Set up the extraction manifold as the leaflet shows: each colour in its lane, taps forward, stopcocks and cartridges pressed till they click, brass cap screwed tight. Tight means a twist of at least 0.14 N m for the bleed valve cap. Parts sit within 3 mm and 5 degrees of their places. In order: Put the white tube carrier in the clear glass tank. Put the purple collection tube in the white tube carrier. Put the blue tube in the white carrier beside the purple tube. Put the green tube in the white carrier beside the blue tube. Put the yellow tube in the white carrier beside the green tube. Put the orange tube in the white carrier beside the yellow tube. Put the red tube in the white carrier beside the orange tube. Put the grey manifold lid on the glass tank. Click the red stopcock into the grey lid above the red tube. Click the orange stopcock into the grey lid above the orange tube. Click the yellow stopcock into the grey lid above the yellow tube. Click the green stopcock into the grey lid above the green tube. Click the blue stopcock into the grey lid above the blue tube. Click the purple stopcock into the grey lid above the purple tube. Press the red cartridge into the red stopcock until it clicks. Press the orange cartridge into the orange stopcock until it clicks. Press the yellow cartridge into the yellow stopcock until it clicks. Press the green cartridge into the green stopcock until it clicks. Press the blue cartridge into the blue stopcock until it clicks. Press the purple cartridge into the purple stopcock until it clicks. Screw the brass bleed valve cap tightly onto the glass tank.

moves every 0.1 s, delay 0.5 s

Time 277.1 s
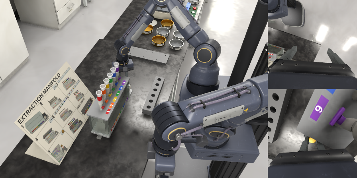C546 R486756518500600500404500473026e536642543 L520674337500600500492500400110e595612362

R502486502500475500500
R502495503500459500500
R502500503500449500500e505511514
R501500501500447500500
R501499501500445500500
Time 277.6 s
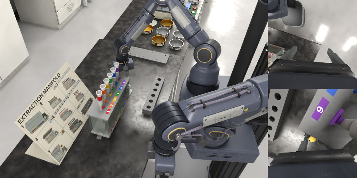C546 R486753518500600501406500466033e538641543 L520674337500600500492500400110e594612362

R500499500500444500500
R501500500500444499500e502513512
R501500500500444500500
R501500500500445500500
R501499500500445500500e502511510
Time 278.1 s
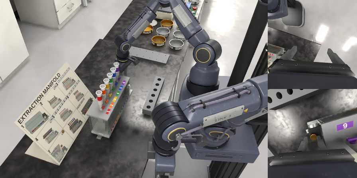C546 R487751519500600500467500406033e541644548 L520674337500600500492500400110e594612362

R501499500500445500500
R500500500500444500500
R501500500500445500500e502512508
R501499500500446501500
R500500498500449501500
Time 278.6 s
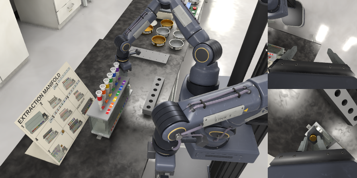C546 R487752519500600500563500422033e542650554 L520674337500600500492500400110e594612362

R499501496500455500500e498511504
R500509497500471500500e496514504
R501515498500487500467
R501512500500496500500
hold
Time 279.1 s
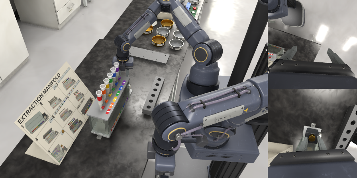C546 R487752519499600500599501511033e543655558 L520674337500600500492500400110e594612362

hold
hold
hold
R501499500500503500500
R501499500500520500500
